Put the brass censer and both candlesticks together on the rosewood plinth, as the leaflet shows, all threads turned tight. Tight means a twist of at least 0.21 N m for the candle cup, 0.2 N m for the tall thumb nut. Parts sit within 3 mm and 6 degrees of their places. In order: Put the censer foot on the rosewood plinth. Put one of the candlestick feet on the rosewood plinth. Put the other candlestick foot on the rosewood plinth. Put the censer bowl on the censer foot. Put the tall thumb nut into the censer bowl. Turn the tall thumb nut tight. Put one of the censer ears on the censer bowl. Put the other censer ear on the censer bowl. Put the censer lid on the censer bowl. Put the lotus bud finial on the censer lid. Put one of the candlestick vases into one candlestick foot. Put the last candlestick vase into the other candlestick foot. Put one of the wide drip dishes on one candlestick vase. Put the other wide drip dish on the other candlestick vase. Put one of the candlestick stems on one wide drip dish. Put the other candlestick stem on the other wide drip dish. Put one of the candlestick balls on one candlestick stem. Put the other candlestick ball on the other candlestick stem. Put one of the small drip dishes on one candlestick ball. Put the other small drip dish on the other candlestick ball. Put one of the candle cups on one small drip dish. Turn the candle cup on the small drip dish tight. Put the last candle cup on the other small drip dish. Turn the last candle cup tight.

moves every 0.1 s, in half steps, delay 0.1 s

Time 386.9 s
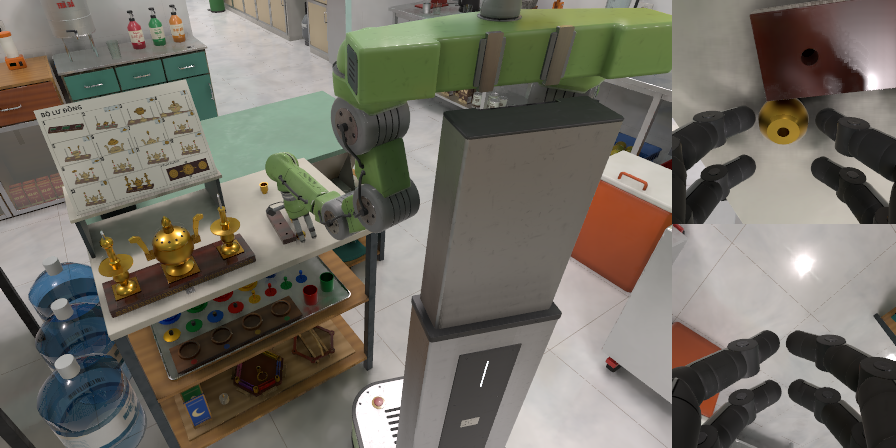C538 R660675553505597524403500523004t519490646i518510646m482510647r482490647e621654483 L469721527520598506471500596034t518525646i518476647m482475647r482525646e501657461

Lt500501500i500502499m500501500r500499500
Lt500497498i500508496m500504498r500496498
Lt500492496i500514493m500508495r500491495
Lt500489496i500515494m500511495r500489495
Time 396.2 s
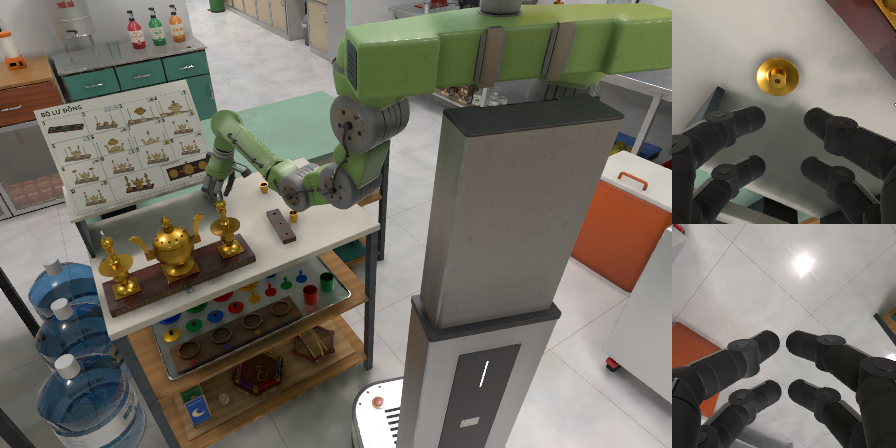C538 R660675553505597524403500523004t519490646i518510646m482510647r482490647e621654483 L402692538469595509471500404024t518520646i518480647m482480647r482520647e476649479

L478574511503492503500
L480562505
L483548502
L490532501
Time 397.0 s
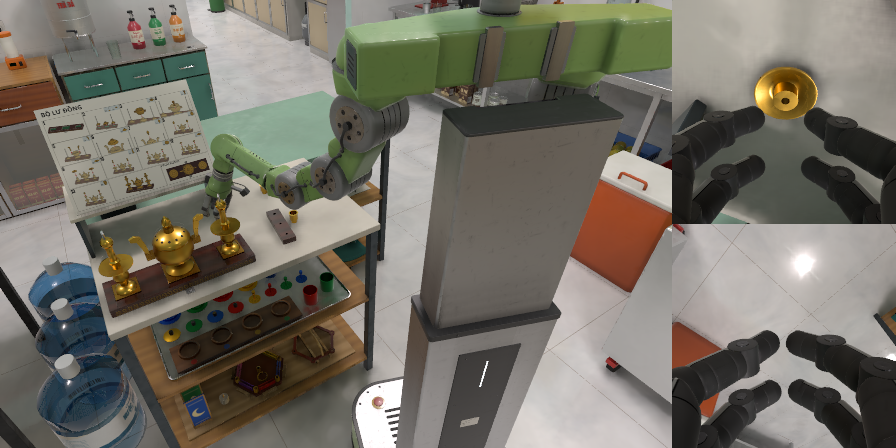C538 R659675553506597524403500523004t519490646i518510646m482510647r482490647e621654483 L396710541467594508477500403024t518520646i518480646m482480647r482520647e473649483

L499506499
L493518498
L489528499
L487532501
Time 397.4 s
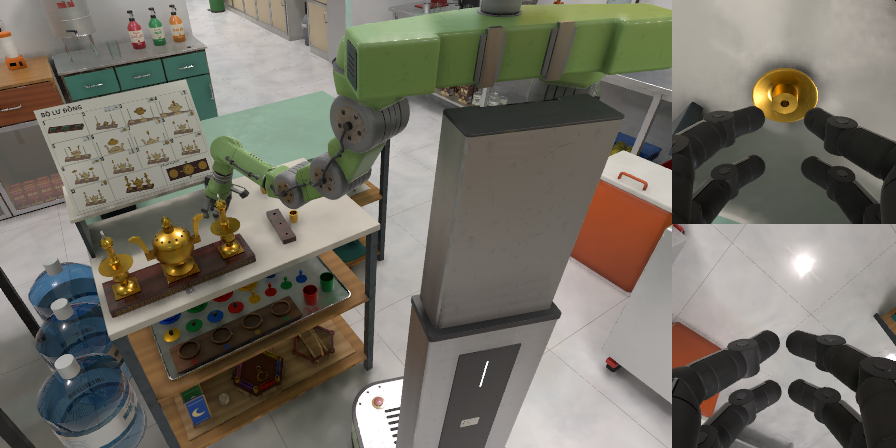C538 R660675553505597524403500523004t519490646i518510646m482510647r482490647e621654483 L395712541467594508477500403024t518520646i518480646m482480647r482520647e472649483

L489530502501502501500
L493526501
L496520498
L496512498
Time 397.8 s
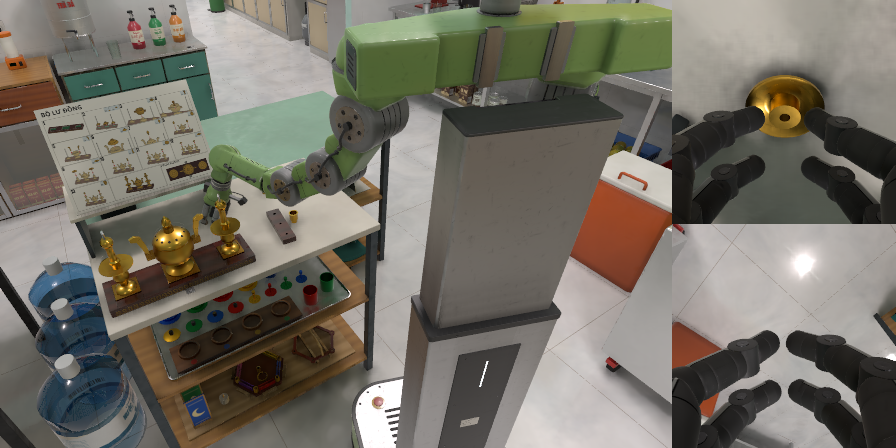C538 R659675553506597524403500523004t519490646i518510646m482510647r482490647e621654483 L393718542467594509476500403024t518520646i518480646m482480647r482520647e470648484

L499508499
Lt500502501
Lt500503501
hold
Lt500497501i500504501m500505500r500495500
hold
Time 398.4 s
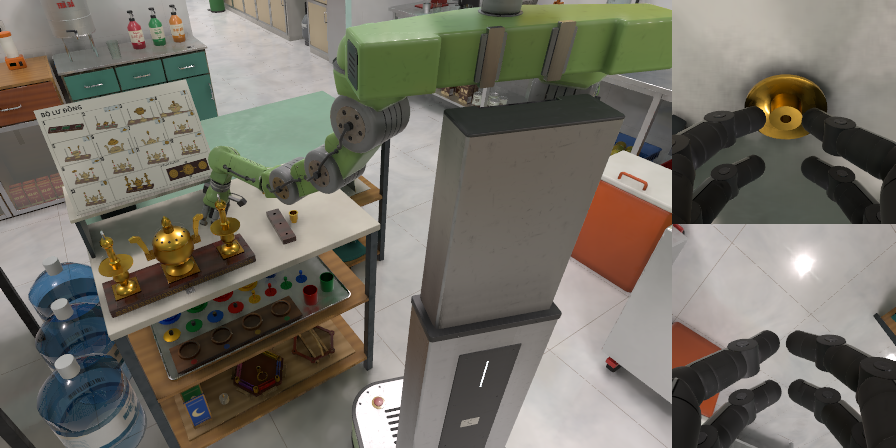C538 R660675553505597524403500523004t519490646i518510646m482510647r482490647e621654483 L392719542467594509476501403022t518518646i518480646m482480647r482520647e469647485

Lt500497501i500504500m500505500r500495500
Lt500503501i500501500m500505500r500495500
Lt500503500m500505500r500495500
Lm500505500r500495500
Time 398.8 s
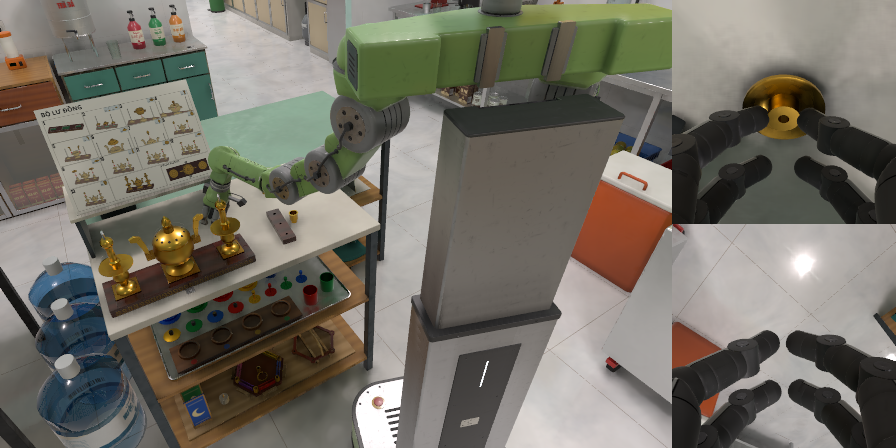C538 R660675553505597524403500523004t519490646i518510646m482510647r482490647e621654483 L392719542467594509476501403018t518516646i518483647m482486647r482514647e469647485

Lt500498500i500504499m500502499r500497499
Lt500494499i500509497m500506497r500494497
Lt500490497i500513495m500510495r500490495
Li500514495
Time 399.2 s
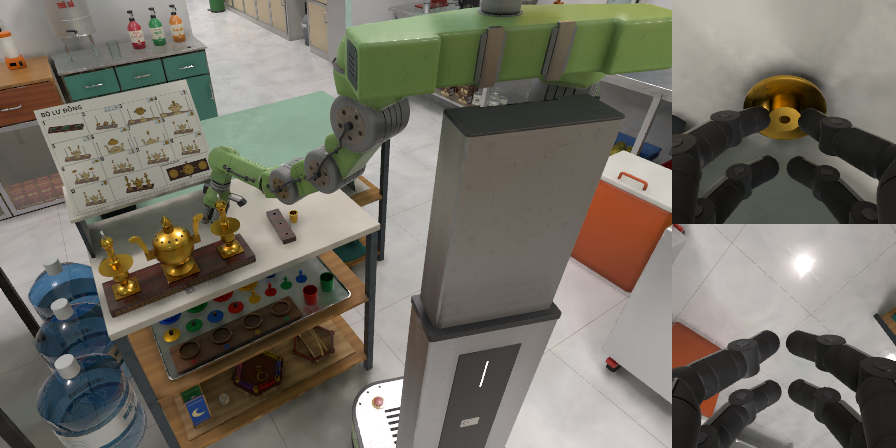C538 R660675553505597524403500523004t519490646i518510646m482510647r482490647e621654483 L392719542467594509476501403016t518516646i518484647m482490646r482509646e469647485

Li500515495m500507497r500493497
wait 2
L502478496500498500500t501491497
L503448495
L506416486500494500500
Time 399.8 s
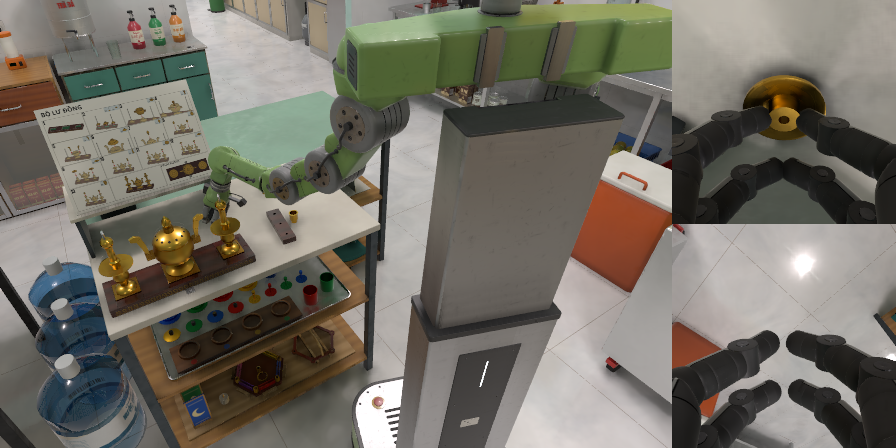C538 R659675553506597524403500523004t519490646i518510646m482510647r482490647e621654483 L393717542467594508477500403015t518515646i518484647m482494644r482506644e470648484

L514400471499490501500
L518392460499488501500
L521394454499488499500
L521396452499486499500
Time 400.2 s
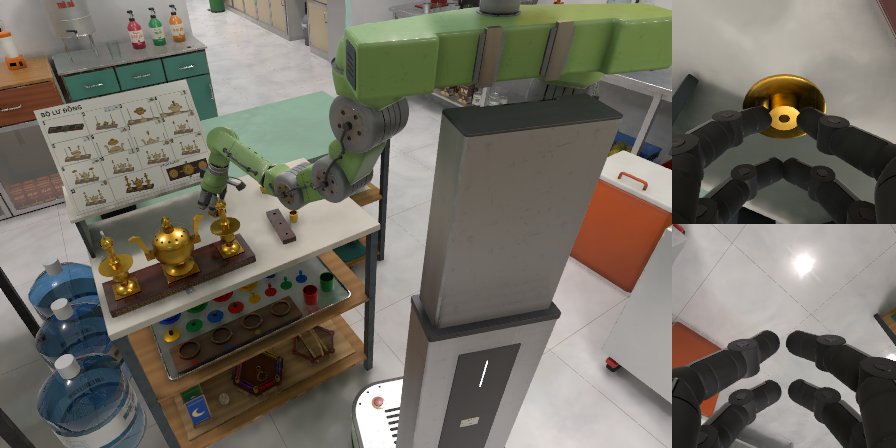C538 R659675553506597524403500523004t519490646i518510646m482510647r482490647e621654483 L395700537466594507482500402015t519515646i518484647m482494644r482506644e473649481

L523398450499484499500
L523402445499484499500
L526404439499484499500
L529406434499484499500
